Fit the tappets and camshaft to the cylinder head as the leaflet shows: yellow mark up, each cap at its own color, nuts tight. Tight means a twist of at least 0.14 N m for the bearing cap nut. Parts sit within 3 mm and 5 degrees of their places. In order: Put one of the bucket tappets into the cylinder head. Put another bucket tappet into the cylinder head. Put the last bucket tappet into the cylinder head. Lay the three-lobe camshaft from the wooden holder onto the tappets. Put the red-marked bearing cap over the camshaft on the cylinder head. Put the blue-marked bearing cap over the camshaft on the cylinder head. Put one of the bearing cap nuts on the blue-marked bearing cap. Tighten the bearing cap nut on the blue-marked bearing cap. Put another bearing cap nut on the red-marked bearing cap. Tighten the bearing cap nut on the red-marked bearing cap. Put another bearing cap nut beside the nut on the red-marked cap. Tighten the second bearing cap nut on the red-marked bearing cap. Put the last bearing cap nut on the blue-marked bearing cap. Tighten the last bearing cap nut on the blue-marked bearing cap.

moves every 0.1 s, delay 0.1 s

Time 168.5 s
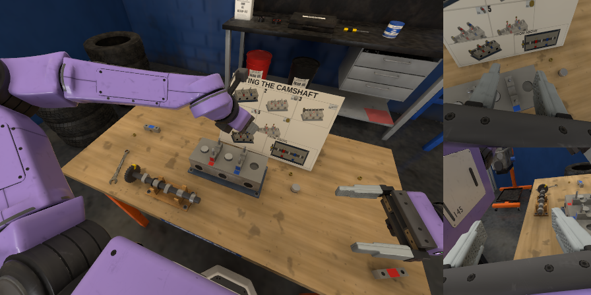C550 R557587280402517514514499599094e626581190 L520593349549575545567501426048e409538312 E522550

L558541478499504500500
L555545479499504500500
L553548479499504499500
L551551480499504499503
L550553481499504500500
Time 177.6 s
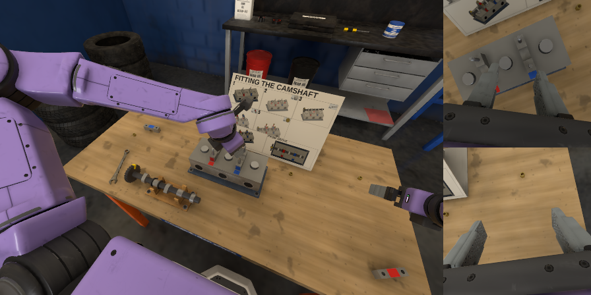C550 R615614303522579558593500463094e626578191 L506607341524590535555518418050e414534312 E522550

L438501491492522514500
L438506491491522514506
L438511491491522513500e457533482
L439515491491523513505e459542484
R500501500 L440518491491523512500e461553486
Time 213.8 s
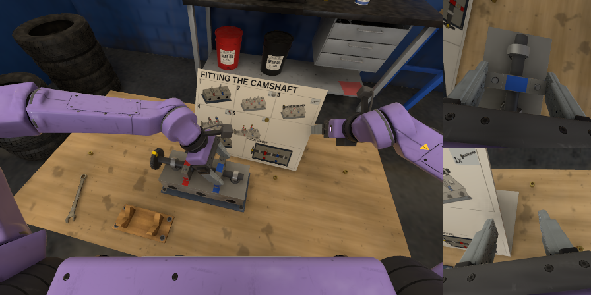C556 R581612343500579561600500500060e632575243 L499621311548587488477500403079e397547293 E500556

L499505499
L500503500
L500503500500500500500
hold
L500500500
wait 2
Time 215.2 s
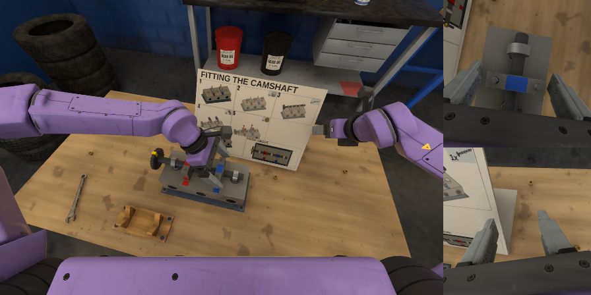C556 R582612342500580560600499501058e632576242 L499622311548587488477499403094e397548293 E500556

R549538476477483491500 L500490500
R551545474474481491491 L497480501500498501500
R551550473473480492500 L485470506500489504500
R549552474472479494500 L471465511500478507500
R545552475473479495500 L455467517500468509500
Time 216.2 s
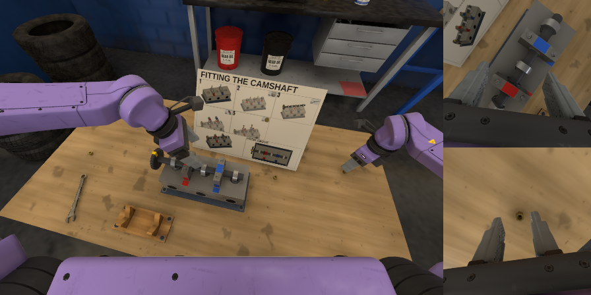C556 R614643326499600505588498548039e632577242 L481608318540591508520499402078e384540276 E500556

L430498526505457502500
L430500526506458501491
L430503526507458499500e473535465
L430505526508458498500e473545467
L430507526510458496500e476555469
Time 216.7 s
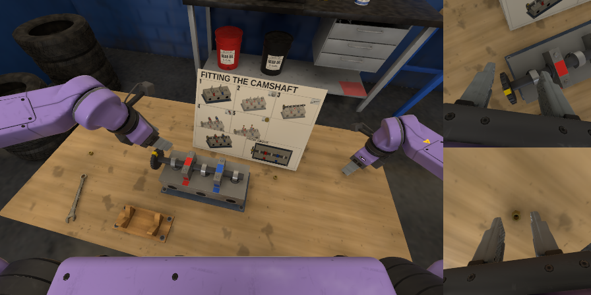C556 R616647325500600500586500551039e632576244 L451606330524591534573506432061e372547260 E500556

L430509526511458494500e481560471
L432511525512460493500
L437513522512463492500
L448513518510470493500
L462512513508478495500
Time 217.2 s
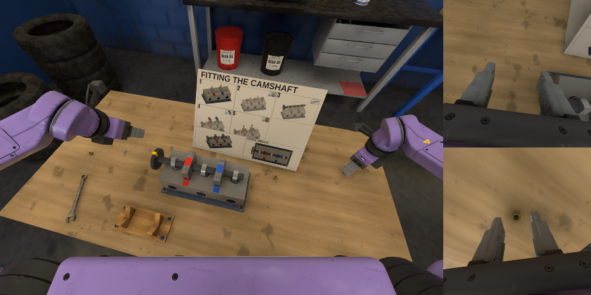C556 R616647325500600500586500551039e632576244 L426609339508583555598504480061e365569248 E500556

L477509507505487497500
L488505504503493499500
hold
L499501500
hold
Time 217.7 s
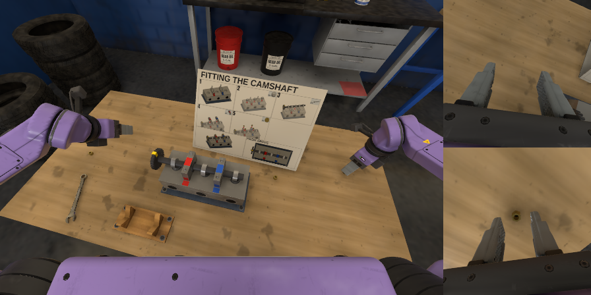C556 R616647325500600500586500551039e632576244 L416612343501579561600500499061e364577243 E500556

hold
R499506499500500500492 L500500500
R499512499500499500500
R499517499
R500517500
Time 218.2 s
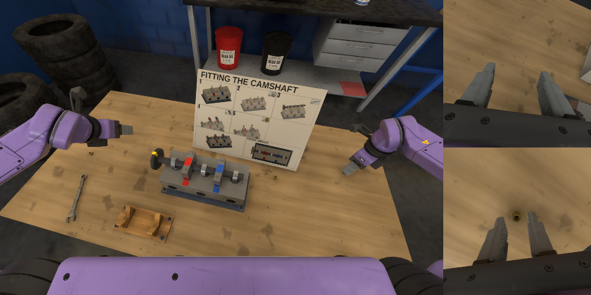C556 R616649325500600500586500551031e632576244 L416613343500579562600500500061e364577243 E500556

R500513500
hold
hold
R500500500500500500493
hold
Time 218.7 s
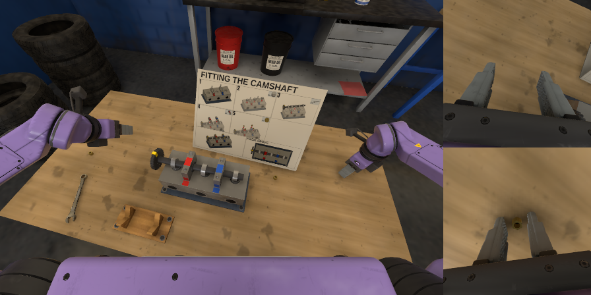C556 R616653325500600500586500552031e632576246 L416613343500579562600500500061e364577243 E500556

hold
hold
R500500500500500500476
hold
hold
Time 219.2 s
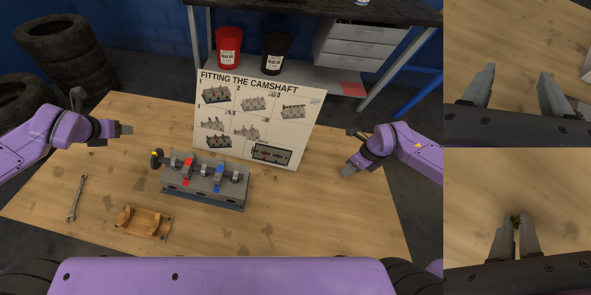C556 R616653325500600500586500552012e632576246 L416613343500579562600500500061e364577243 E500556

hold
hold
hold
R498491500500498500500
R493482500500493500500
R480470499501482500500
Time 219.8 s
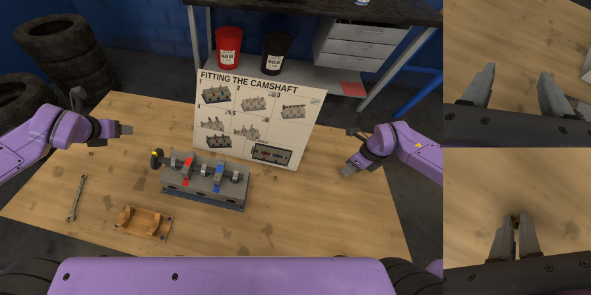C556 R616652325500600500585500552012e632576246 L416613343500579562600500500061e364577243 E500556

R466463498500471500500
R453460497500461500500
R444461497500456500500
R438465497500453500500
R435468496499452500500
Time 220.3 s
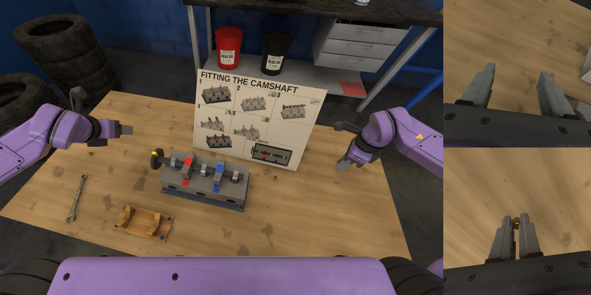C556 R601638324500600501556499583012e632575246 L416613343500579562600500500061e364577243 E500556

R433471496499451500500
R432473495499451500500
R431475495500451500500
R430476495500452501500e483471540
R429478496500452501500e479472543
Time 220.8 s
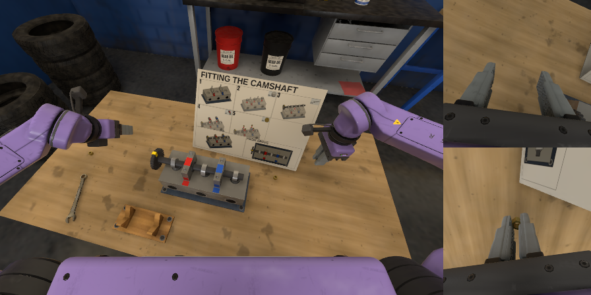C556 R575627323501600500494500600012e629565257 L416613343500579562600500500061e364577243 E500556

R429479496499452501500
R428481496499451501500
R428482496499451501500
R427483496500451501500
R427484496500452501500
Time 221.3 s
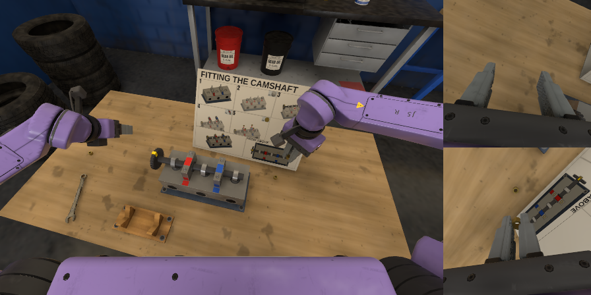C556 R551620321501600500440501580012e619553275 L416612343500579562600500500061e364577243 E500556

R427485495500452501500
R427486495500452501500
R426488495500451501500
R426489496500452501500
R429492496500453501500
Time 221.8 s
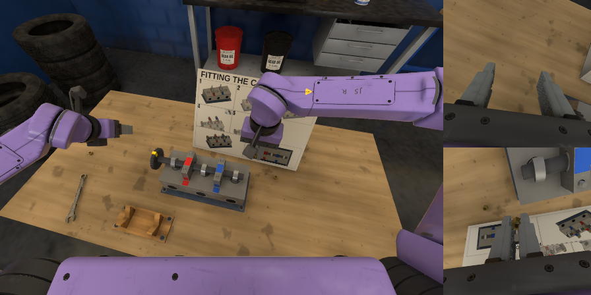C556 R520614320501600501402501522012e600544291 L416612343500579562600500500061e364577243 E500556

R434496496499457501500
R450504497499467501500
R467510498500479501500
R483511500
hold
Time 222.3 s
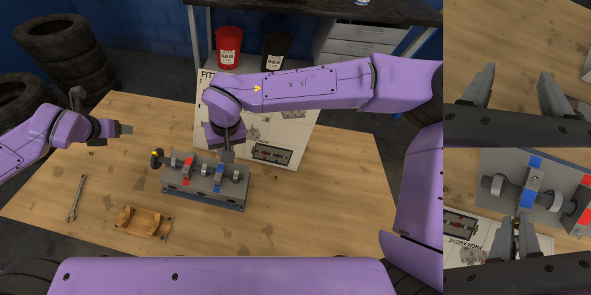C556 R500614318501600500403501475012e581542300 L416612343500579562600500500061e364577243 E500556

R498503500
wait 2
R500500500
hold
R500502501
R500504501499500500500
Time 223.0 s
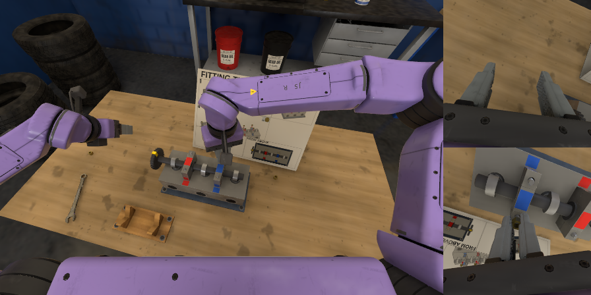C556 R499615318500600501404500473012e579543301 L416612343500579562600500500061e364577243 E500556

R500505501
R500505500
R500505500
R500504500
R500504500
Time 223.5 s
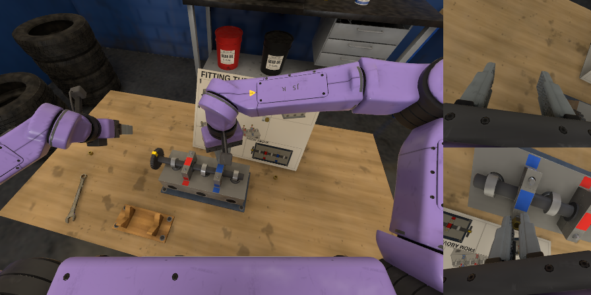C556 R499617319500600500404500473012e579544302 L416612343500579562600500500061e364577243 E500556

R500504500
hold
R500500500
hold
hold
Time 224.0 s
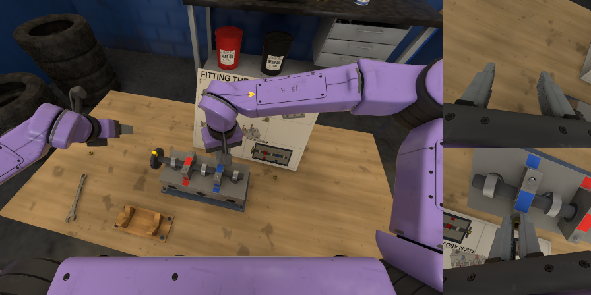C556 R499617319500600500404500473012e579544302 L416612343500579562600500500061e364577243 E500556

hold
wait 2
R500500500500524500500
R500500500500548500500
R500500500500569500500
R500500500500577500500
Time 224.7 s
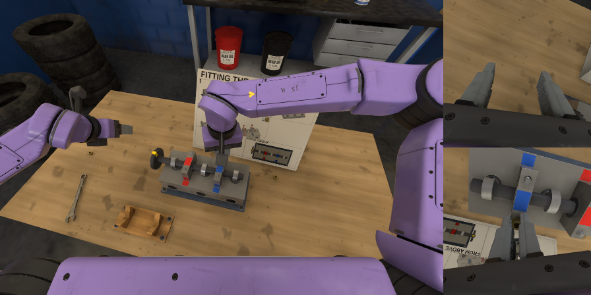C556 R499617319500600500400500490012e579544302 L416612343500579562600500500061e364577243 E500556

R500500500500580500500
R500500500500581500500
R500500500500581500500
R500500500500581500500
R500500500500582500500
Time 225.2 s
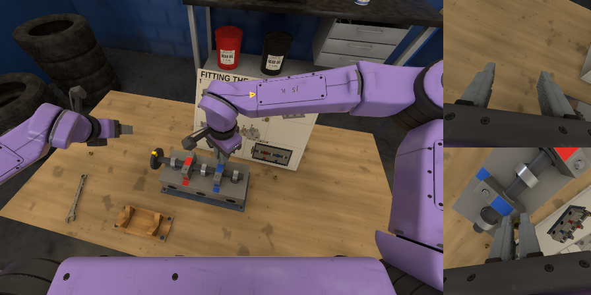C556 R499617319500600500442500582012e579546302 L416612343500579562600500500061e364577243 E500556

R500500500500582500500
R499500500501582500500
R499500500501581500500
R499500500500581500500
R499500501500581500500
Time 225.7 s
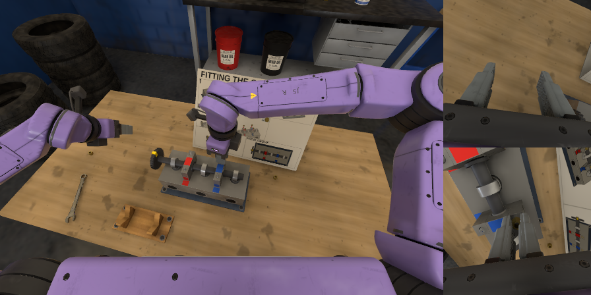C556 R499617319500600500546500589012e580547303 L416612343500579562600500500061e364577243 E500556

R500500501500582500500
R500500501500582500500
R500500501500582500500
R500500501500582500500
R500500501500582500500
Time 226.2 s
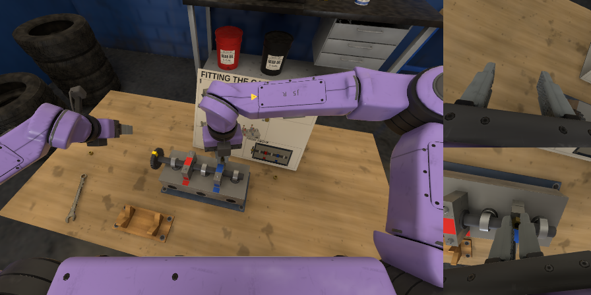C556 R499617319500600500600500501012e580550304 L416612343500579562600500500061e364577243 E500556

R500500501500581500500
R500500501500581500500e500513504
R500500501500581500500
R501500501500582500500
R501500501500578500500
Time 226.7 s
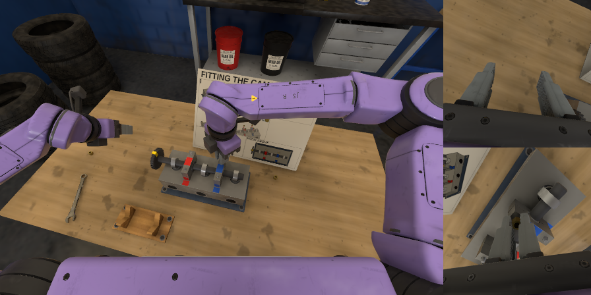C556 R498618319500600500547500412012e581554305 L416612343500579562600500500061e364577243 E500556

R501500501500558500500
R501500500500530500510
R501500500500490500500
R501500499499457500500
R500500499499434500500
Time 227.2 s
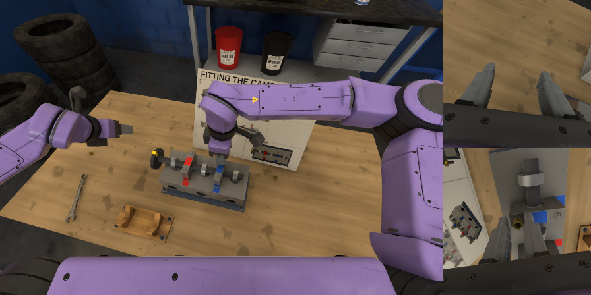C556 R499618319500600500482500402022e581557305 L416612343500579562600500500061e364577243 E500556

R500500500500423500500
R500500500500420500500
R500500500500419500500
R500500500500418500500
R500500500500418500500
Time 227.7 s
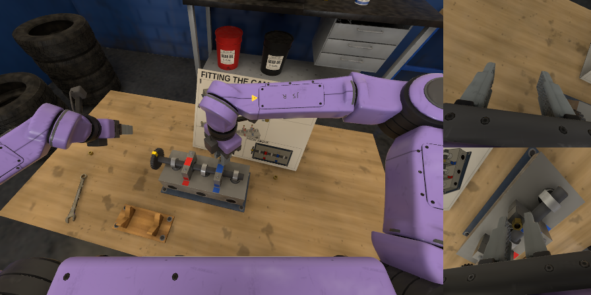C556 R499618319500600500570500429022e581553305 L416612343500579562600500500061e364577243 E500556

R500500500500418500500
R501500500500419500500
R501500500500419500500
R500499500500418501500
R500500500500418501500
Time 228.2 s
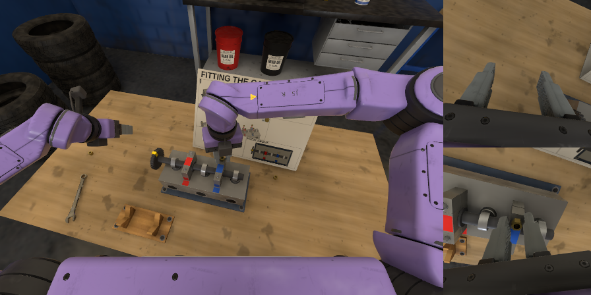C556 R499618319500600500596500529022e580549304 L416612343500579562600500500061e364577243 E500556

R500500500500418500500
R500500500500418500500
R500500500500418500500
R500500499500419500500
R500500500500419500500
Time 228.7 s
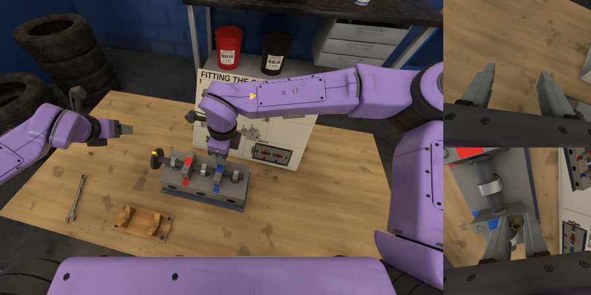C556 R499618319500600500518500598022e579547303 L416612343500579562600500500061e364577243 E500556

R500499500500419500500
R500499500500418500500
R500500500499418500500
R500500500500418500500
R500500500500418500500
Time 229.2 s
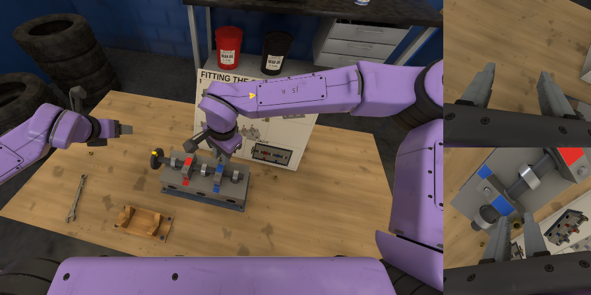C556 R499618319500600500421500561022e579545302 L416612343500579562600500500061e364577243 E500556

R501500500500423500500
R501500500500443500500
R500500500500466500500
R500500500
hold
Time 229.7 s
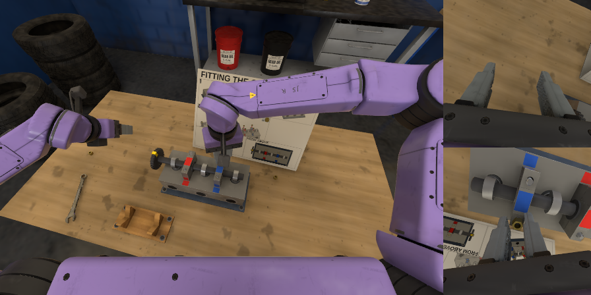C556 R499618319500600500402500479022e579544302 L416612343500579562600500500061e364577243 E500556

hold
hold
R500500500500525500478
R500500500500549500500
R501500500500570500500
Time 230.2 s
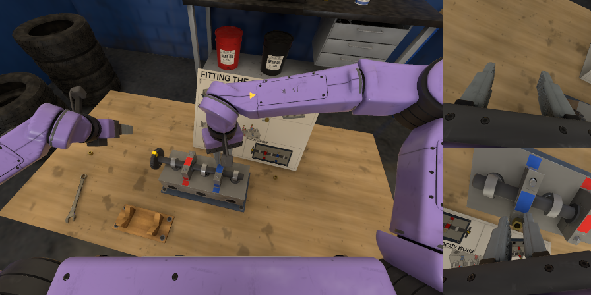C556 R499618319500600500403500475013e579544302 L416612343500579562600500500061e364577243 E500556

R501500500500578500500
R500500500500580500500
R500500500500581500500
R500500500500581500500
R500500500500582500500
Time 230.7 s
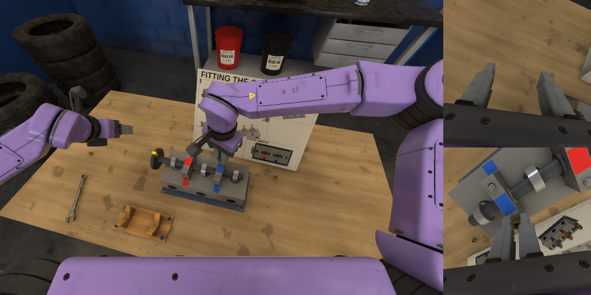C556 R499618319500600500426500567012e579545302 L416612343500579562600500500061e364577243 E500556

R500500500500582500500
R500500500500582500500
R500500500500581500500
R500500500500581500500
R500500501500581500500
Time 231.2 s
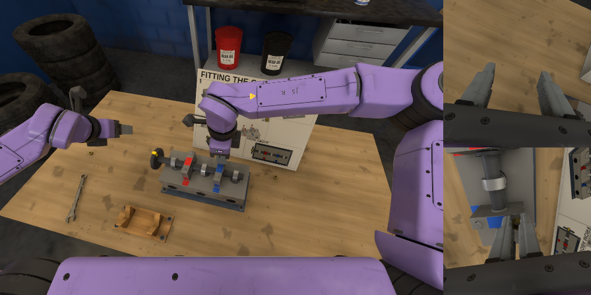C556 R499618319500600500525500597012e579547303 L416612343500579562600500500061e364577243 E500556

R500500501500582500500
R500500501500582500500
R500500501500582500500e503510503
R500500501500581500500
R500500501501581500500
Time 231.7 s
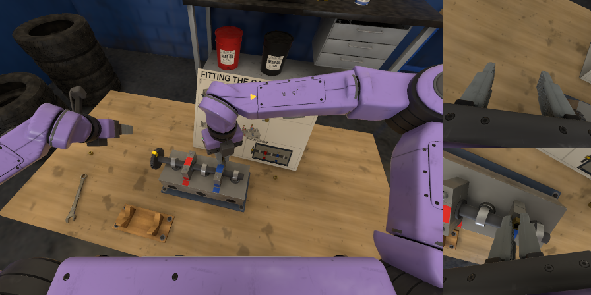C556 R499618319500600500597500523012e580549304 L416612343500579562600500500061e364577243 E500556

R500500501500582500500
R501500501500582500500
R501500501500582500500
R501500501500582499500
R501500501500582499500
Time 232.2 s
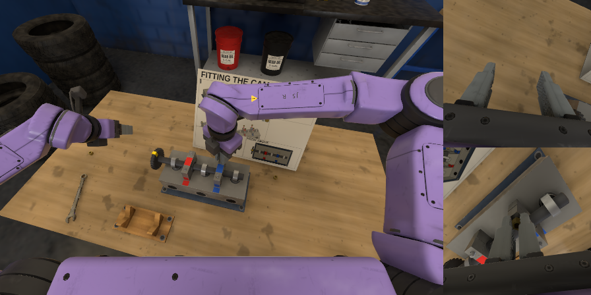C556 R499618319500600500565500424012e581553305 L416612343500579562600500500061e364577243 E500556

R501500501500578499500
R501500501500557500500
R501500500500530500510
R501500500500490500500
R501500500500457500500
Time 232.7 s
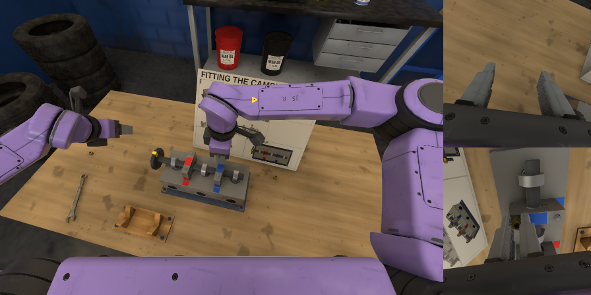C556 R499618319500600500481500402022e582556306 L416612343500579562600500500061e364577243 E500556

R500500500500433500500
R500500500500423500500
R500500500500420500500
R500499500500419500500
R500500500500418500500
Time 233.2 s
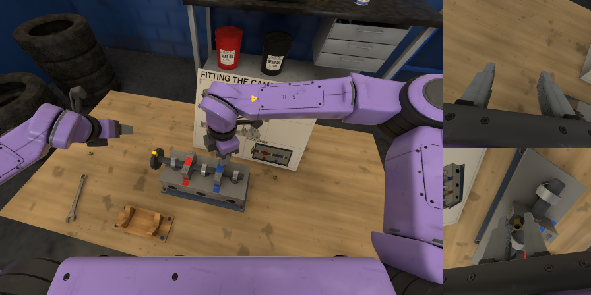C556 R499618319500600500554500416022e581553305 L416612343500579562600500500061e364577243 E500556

R500499499500418500500
R500500500500418500500
R500500499500419500500
R500500500500419501500
R500500500500419501500
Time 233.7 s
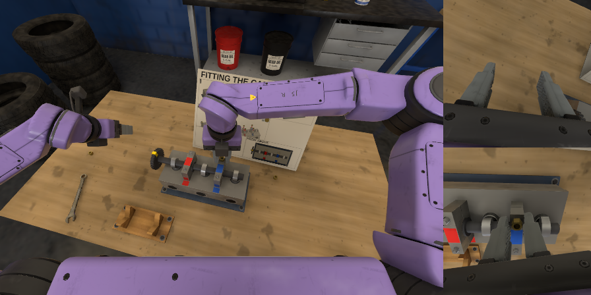C556 R499618319500600500600500498022e580550304 L416612343500579562600500500061e364577243 E500556

R500500500500418500500
R500499500500418500500
R500499500500418500500
R500500500500418500500
R501500500500418500500
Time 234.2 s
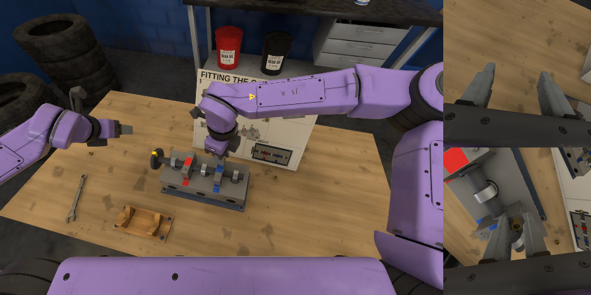C556 R499618319500600500538500592022e579547303 L416612343500579562600500500061e364577243 E500556

R501500500500418500500
R500500500500419500500
R500500500499419500500
R500500500499419500500
R500500500500418500500
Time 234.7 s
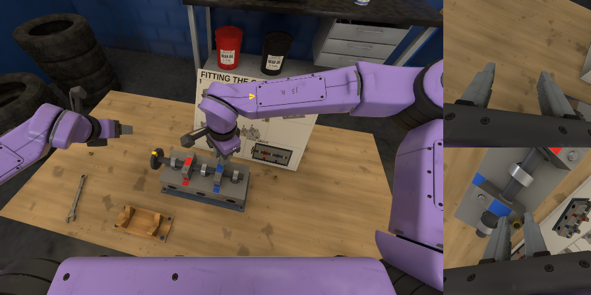C556 R499618319500600500436500577022e579545302 L416612343500579562600500500061e364577243 E500556

R500500500500418500500
R500500499500422500500
R500499500500443500500
R500499500500466500500
hold
